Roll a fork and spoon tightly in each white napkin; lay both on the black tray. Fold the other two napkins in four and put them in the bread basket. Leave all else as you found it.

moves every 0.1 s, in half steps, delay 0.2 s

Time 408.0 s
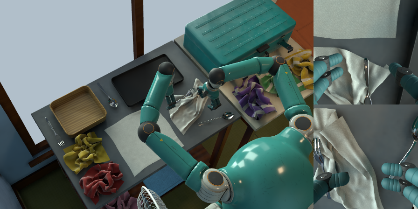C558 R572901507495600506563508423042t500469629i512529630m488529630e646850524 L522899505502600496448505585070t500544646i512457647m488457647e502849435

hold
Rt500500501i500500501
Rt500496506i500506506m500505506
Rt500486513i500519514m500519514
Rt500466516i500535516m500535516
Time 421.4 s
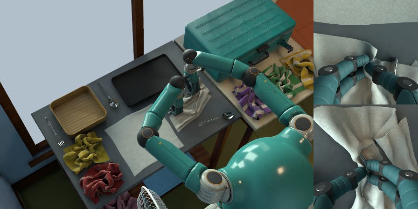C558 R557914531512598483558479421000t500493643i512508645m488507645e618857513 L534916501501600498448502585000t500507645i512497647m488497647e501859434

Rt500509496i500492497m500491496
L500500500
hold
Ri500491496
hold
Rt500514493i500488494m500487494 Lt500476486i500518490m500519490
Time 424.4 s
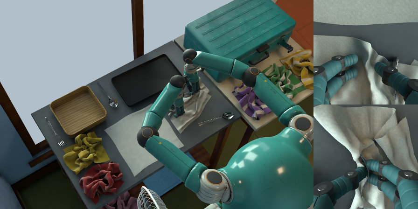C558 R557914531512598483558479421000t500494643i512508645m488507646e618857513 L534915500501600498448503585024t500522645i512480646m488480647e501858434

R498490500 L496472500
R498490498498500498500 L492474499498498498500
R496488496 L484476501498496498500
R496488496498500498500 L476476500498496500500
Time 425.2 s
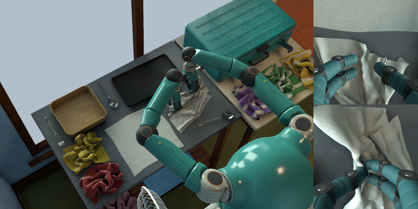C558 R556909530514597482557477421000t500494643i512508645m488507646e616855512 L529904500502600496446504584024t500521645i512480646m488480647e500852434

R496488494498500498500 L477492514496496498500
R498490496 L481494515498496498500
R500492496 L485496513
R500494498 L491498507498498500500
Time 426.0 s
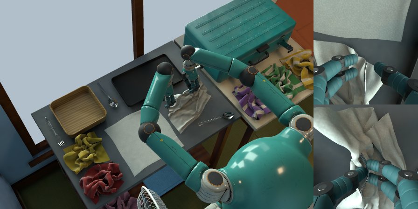C558 R555905528515597479557474422000t500494643i512508645m488507646e614853510 L522901504505600492441509580024t500521645i512480646m488480647e502851436

L506504504498498498500t500498500i500501500m500502500
L513508511494498496500t500491497i500507498m500507498
L519514516490496493500t500497499i500502499m500503499
L521518516489496491500t500489496i500509497m500509497
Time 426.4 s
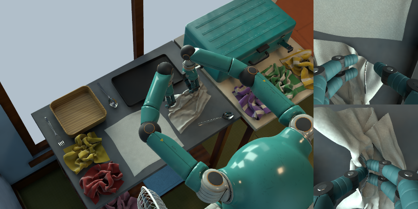C558 R555905528515597479557474422000t500494643i512508645m488507646e614853510 L523902505507599491441511580022t500520645i512480646m488481647e503851437

L519522514490498493500t500500501i500500501m500501500
L515524511494498496500t500494498i500505499m500505499
L512522507t500506503i500496502m500496502
L508518505i500497501
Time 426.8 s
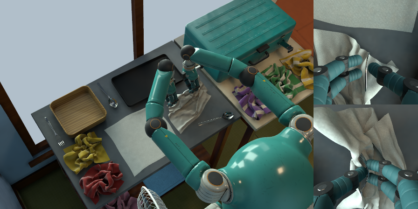C558 R555905528515597479557474422000t500494643i512508645m488507646e614853510 L527906508512598484440520578009t500513643i512486645m488487645e509853443

hold
hold
L500500500
hold
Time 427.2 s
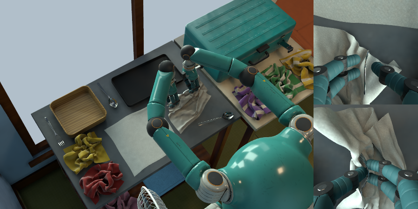C558 R555905528515597479557474422000t500494643i512508645m488507646e614853510 L528909509513598484440520577017t500518646i512483646m488484647e511855444

Lt500495500i500503500m500504500
Li500504500m500505500
Lt500494500m500505500
Lt500494500i500504500m500505500
Lt500495500i500504500m500505500
Lt500494500i500504500m500505500
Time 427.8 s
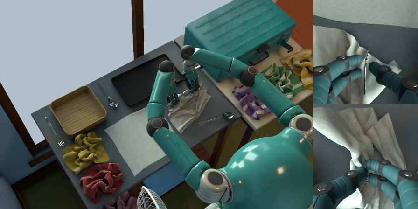C558 R555905528515597479557474422000t500494643i512508645m488507646e614853510 L528909509513598484440520577008t500512646i512487646m488488647e511855444

Lt500495500i500504500m500505500
Lt500499499i500504500m500501499
Lt500500499i500504500m500501499
Lt500492496i500503498m500507497
Lt500480490i500511494m500515493
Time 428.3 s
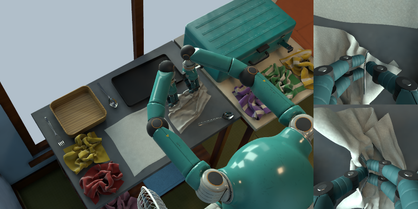C558 R555905528515597479557474422000t500494643i512508645m488507646e614853510 L528909509513598484440520577000t500508646i512491647m488491648e511855444

Lt500470483i500519490m500523489
Lt500469480i500522488m500525487
Lt500471481
Lm500526486
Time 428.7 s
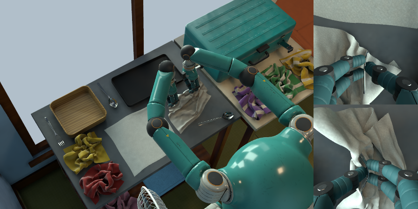C558 R555905528515597479557474422000t500494643i512508645m488507646e614853510 L528909509513598484440520577000t500506645i512492646m488492647e511855444

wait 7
Rt500514492i500487494m500487493
Rt500502498i500498498m500498498
Rt500488502i500510501m500511501
Rt500483503i500515501m500516501
Rt500481503i500516501m500517501
Rt500489501i500509500m500510500
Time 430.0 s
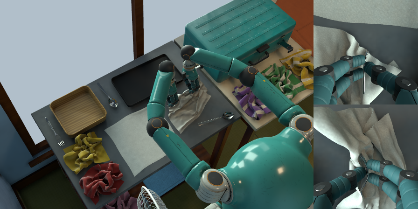C558 R555905528515597479557474422005t500489643i512512645m488511646e614853510 L528909509513598484440520577000t500505645i512492646m488492647e511855444

Rt500496500i500503500m500504500
hold
Rt500501500m500499500
hold
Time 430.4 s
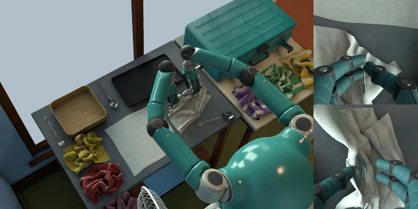C558 R555905528515597479557474422030t500475645i512523646m488523646e614853510 L528909509513598484440520577000t500505645i512492646m488492647e511855444

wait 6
R500484500
R500468502
R501464510504500502500 Lt500472482i500523487
R507472517510502505500
R519480534517504507500
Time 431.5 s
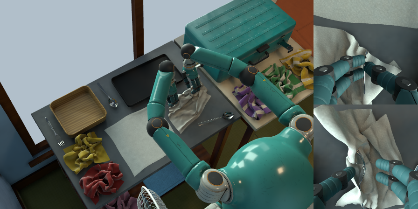C558 R555902528515597479557474422030t500476645i512523646m488523646e614851510 L528909509513598484440520577000t500505645i512492646m488492647e511855444

R532490547519504508500
R536498549520506506500
R531504545516508505500
R523510534512506503500e533496515
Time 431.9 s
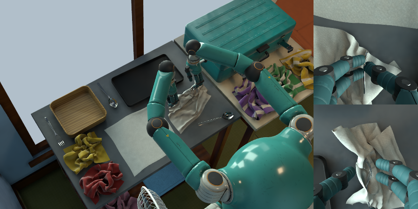C558 R559898535511599490556486419030t500476645i512523646m488523646e621849515 L528909509513598484440520577000t500505645i512492646m488492647e511855444

R516510525508504501500
R509506513
R502504504502502500500
hold
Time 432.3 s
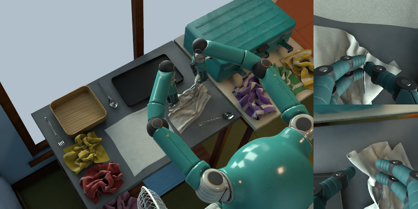C558 R564899543508600499553495415030t500476645i512523646m488523646e629848518 L528909509513598484440520577000t500505645i512492646m488492647e511855444

hold
hold
R502506502
R502514504
R500522506
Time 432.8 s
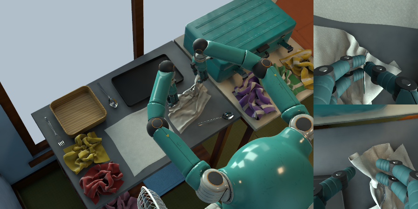C558 R564900544508600500552496415030t500476645i512523646m488523646e629849519 L528909509513598484440520577000t500505645i512492646m488492647e511855444

R499526508500500502500
R500530506
R500528502500500502500
R500528500
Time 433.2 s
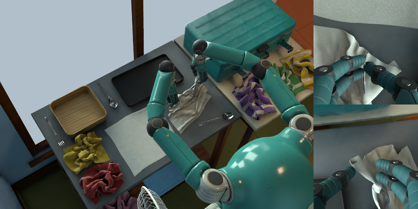C558 R565904545508600500552496415030t500476645i512523646m488523646e629851519 L528909509513598484440520577000t500505645i512492646m488492647e511855444

R500528500
R500530498
R500528498
R500524498
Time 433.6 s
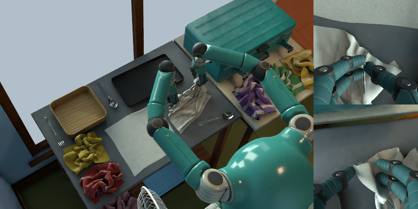C558 R565910545507600500552496415030t500476645i512523646m488523646e630854519 L528909509513598484440520577000t500505645i512492646m488492647e511855444

R498516498
R500508498
hold
hold
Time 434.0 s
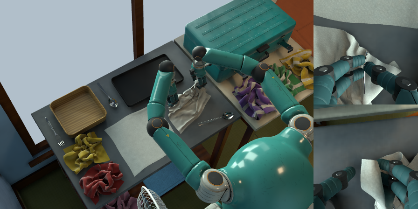C558 R565915545507600500552496415030t500476645i512523646m488523646e630857519 L528909509513598484440520577000t500505645i512492646m488492647e511855444

R500500500
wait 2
R500502500
R500504500
R500506500
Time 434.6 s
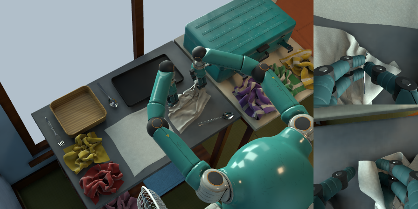C558 R565915545507600500552496415030t500476645i512523646m488523646e630857519 L528909509512598484440520577000t500505645i512492646m488492647e511855444

R500506500
R500506500 Lt500473482
R500506500
hold
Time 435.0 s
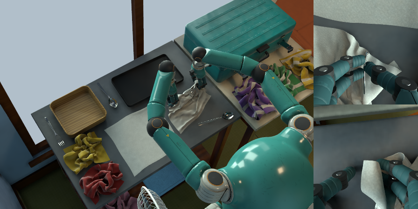C558 R565916545507600500552496415030t500476645i512523646m488523646e630858519 L528909509512598484440520577000t500505645i512492646m488492647e511855444

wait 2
Rt500504500i500496500m500495500
hold
Rt500504500i500496500
R502506498t500504500i500496500m500495500
Rt500504500i500496500m500495500
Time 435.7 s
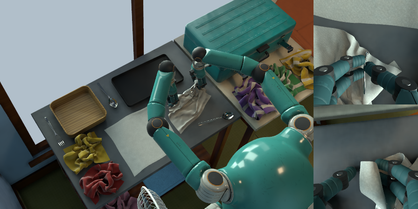C558 R564916545506600500552497415025t500478645i512521646m488520646e630858519 L528909509512598484440520577000t500505645i512492645m488492647e511855444

Rt500504500i500496500
Rt500504500i500496500m500495500
Rt500505500i500496500m500495500
Ri500496500m500495500
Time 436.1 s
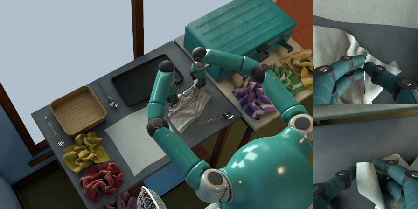C558 R565916545506600500552497415018t500481645i512516646m488515646e630858519 L528909509512598484440520577000t500505645i512492645m488492647e511855444

Rt500505500i500496500m500495500
Rt500505500i500496500m500495500
Ri500496500m500495500
Rt500505500i500496500m500495500
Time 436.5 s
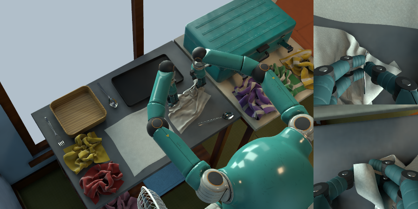C558 R565916545506600500552497415009t500485645i512512646m488510647e630858519 L528909509512598484440520577000t500505645i512492645m488492647e511855444

R500508500t500505500i500496500m500495500
Ri500496500m500495500
Rt500505500i500495500m500496500
R502506498t500505500i500495500
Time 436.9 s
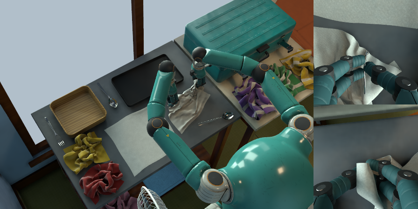C558 R565916545506600500552497415000t500490645i512508646m488504646e630858519 L528909509512598484440520577000t500505645i512492645m488492647e511855444

Rt500506500i500495500m500499500
Rt500505499i500496500 Lt500473483i500523487m500526485
Rt500513493i500492496m500489495
Rt500524486i500483491m500479490
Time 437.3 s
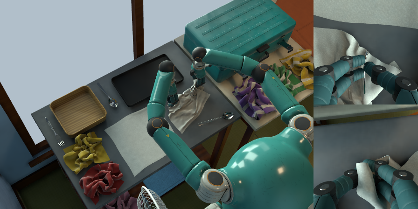C558 R564916545506600500552497415000t500492647i512503647m488504647e630858519 L528909509512598484440520577000t500505645i512492645m488492647e511855444

Rt500530480i500478486m500474485
R500506500i500480488m500475486
hold
Rt500527482
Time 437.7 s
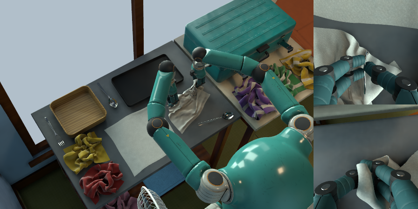C558 R565916545507600500552496415000t500495645i512499645m488502647e630858519 L529909509512598484440520577000t500505645i512492645m488493647e511855444

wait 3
R502508502
hold
hold
R500506502
hold
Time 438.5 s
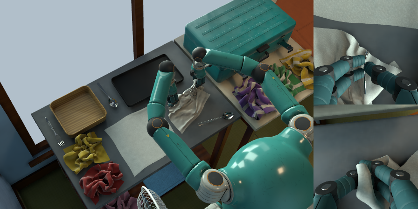C558 R565916545507600500552496415000t500496645i512498645m488502647e630858519 L528909509512598484440520577000t500505645i512492645m488493647e511855444

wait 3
R502504500 L498500500
R502502498 L496500498
R502500498 L494500496
R502496498 L492500493
R502494498 L492500493
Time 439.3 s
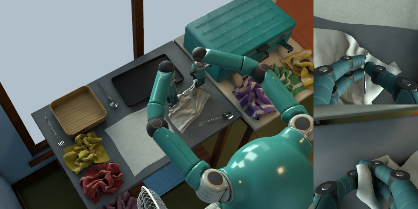C558 R565916545507600500552496415000t500496645i512498645m488502647e630858519 L528909508512598484440520577000t500505645i512492645m488493647e511855444

R502492498 L492500495
R502492498 L494500496
R500492498 L494500494
R500494496 L494500494
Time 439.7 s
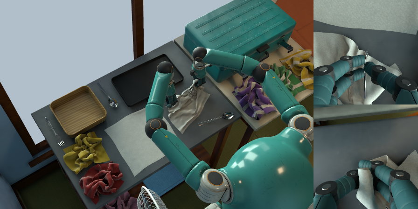C558 R565915544507600500552496415000t500496645i512498645m488502647e631857519 L526909507512598484440520577000t500505645i512492645m488493647e509855443

R502494496 L494500494
R502494498 L492500495
R502492498 L492500495
R502492498 L492500493
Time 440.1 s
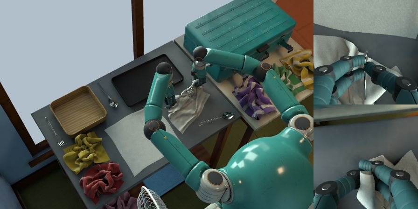C558 R566913543507600500552496415000t500496645i512498645m488502647e631857520 L525909506512598484440520577000t500506645i512492645m488493647e508855441

R502492498 L494500494
R500494498 L494500496
R500494498 L494500496
R502496498 L494498496
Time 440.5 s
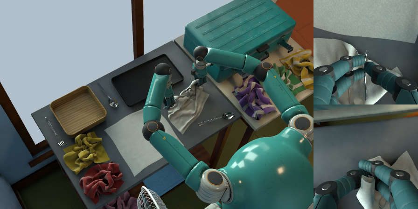C558 R566912543507600500552496415000t500496645i512498645m488502647e632856520 L524909505513598484440520577000t500506645i512492646m488493647e506855440

R502498500
hold
hold
hold
R500500502
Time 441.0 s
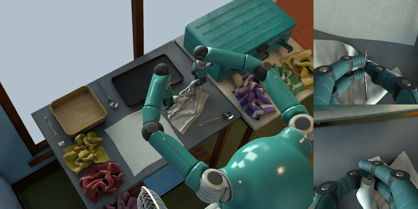C558 R566911543507600500552496415000t500496645i512498645m488502647e632856520 L523909504513598484440520577000t500506645i512492646m488493647e506855439

R498500504
R496502506
R495502508
R495502510
R495502508
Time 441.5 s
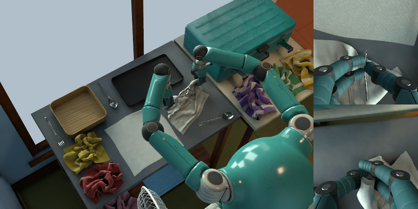C558 R565911543507600500552496415000t500496645i512498645m488502647e631856520 L523909504512598484440520577000t500506645i512492646m488493646e506855440

R497502508 Lt500473483i500525486
R495502508
R495502508
R495502508
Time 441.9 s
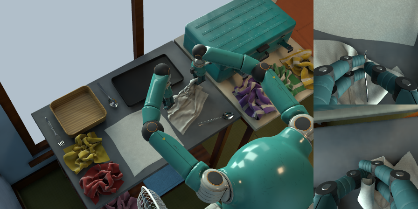C558 R564911545507600500552496415000t500496645i512498645m488502647e630856519 L523909504512598484440520577000t500506645i512492646m488493646e506855439

R495502508
R495502508
R493502508
R494502506
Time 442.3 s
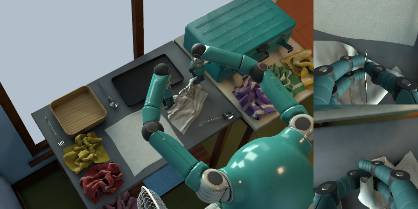C558 R563912547507600500552496415000t500496645i512498645m488502647e628856518 L523909504512598484440520577000t500506645i512492646m488493646e506855439

R496502506
R495502508
R495502508
hold
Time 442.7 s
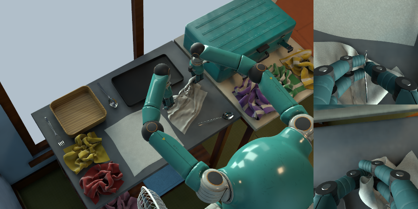C558 R562912548507600500552496415000t500496645i512498645m488502647e626856517 L523909504513598484440520577000t500506645i512492646m488493646e506855439

hold
R498500500
R496504500
R494510500
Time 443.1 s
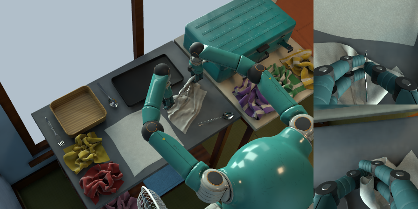C558 R562913549507600500552496415000t500496645i512498645m488502647e624856516 L523909504513598484440520577000t500506645i512492646m488493646e506855439

R494514498
R494512498
hold
hold
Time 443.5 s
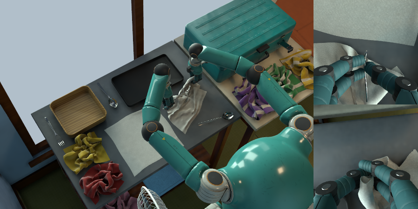C558 R561915549507600500552496415000t500496645i512498645m488502647e623857516 L523909504513598484440520577000t500506645i512492646m488493646e506855439

hold
R500502500
Rt500522485i500486491m500480488
Rt500506494i500501497m500496495
Rt500486500i500518501m500515499
Rt500479501i500520501m500522500
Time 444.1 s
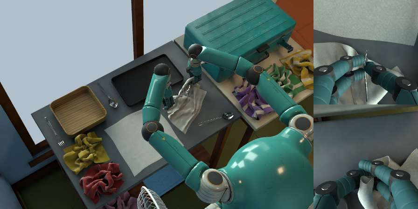C558 R560915549507600500552496415000t500496644i512498645m488502647e622857515 L523909504513598484440520577000t500506645i512492646m488493646e506855439

Rt500476503i500522503m500524501
Rt500486502m500515501
Rt500495501m500505501
Rt500501500
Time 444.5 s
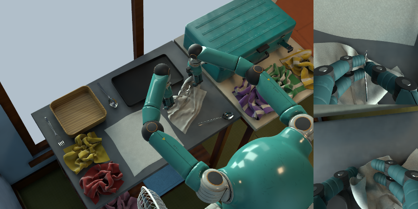C558 R560915549507600500552496415027t500476645i512519646m488522646e622857515 L523909504513598484440520577000t500506645i512492646m488493646e506855439

Rt500501500
Rm500499500
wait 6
R502484500t500503499i500498499m500497499
R504468500t500512496i500491497m500491497
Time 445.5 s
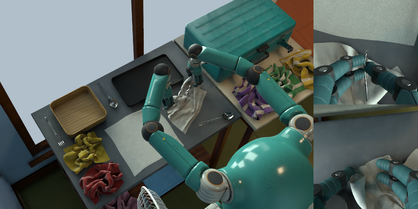C558 R560915549507600500552496415032t500474646i512524647m488524647e622857515 L523909504513598484440520577000t500506645i512492646m488493646e506855439

R504454500t500504499i500497499m500497499
R502450500t500512497i500491498m500491498
R498446494496498500500t500497502i500501502m500501502
R497448486492496499500t500505499i500496500m500496500
